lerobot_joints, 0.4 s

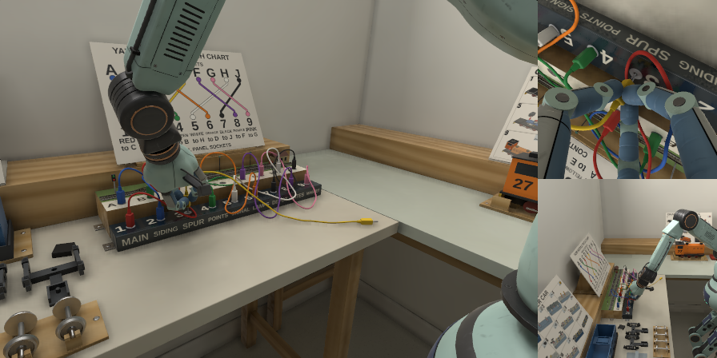R joints -27 39 102 -70 39 9, 542 133 69, 44 -39 -81, 31 91 -26, 4, tips 0 -13 146, 3 2 143, -10 8 146. Torso joints 271. Base. Camera -39 349 326, 76 -56 -33, -58 -81 4
{"j1.pos": -26.5, "j2.pos": 39.2, "j3.pos": 101.6, "j4.pos": -69.6, "j5.pos": 39.1, "j6.pos": 9.3, "grip.pos": 3, "thumb_x.pos": 0.0, "thumb_y.pos": -13.1, "thumb_z.pos": 145.9, "index_x.pos": 3.1, "index_y.pos": 1.5, "index_z.pos": 143.3, "middle_x.pos": -10.0, "middle_y.pos": 8.2, "middle_z.pos": 146.1, "t1.pos": 271.1, "forward.pos": 0.0, "left.pos": 0.0, "turn_left.pos": 0.0}

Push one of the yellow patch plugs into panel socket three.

{"j1.pos": -25.5, "j2.pos": 39.4, "j3.pos": 100.4, "j4.pos": -66.0, "j5.pos": 37.5, "j6.pos": 5.3, "grip.pos": 0, "thumb_x.pos": 0.0, "thumb_y.pos": -7.4, "thumb_z.pos": 143.1, "index_x.pos": 0.2, "index_y.pos": 0.0, "index_z.pos": 141.7, "middle_x.pos": -2.9, "middle_y.pos": 1.9, "middle_z.pos": 141.8, "t1.pos": 271.1, "forward.pos": 0.1, "left.pos": 0.0, "turn_left.pos": 0.0}
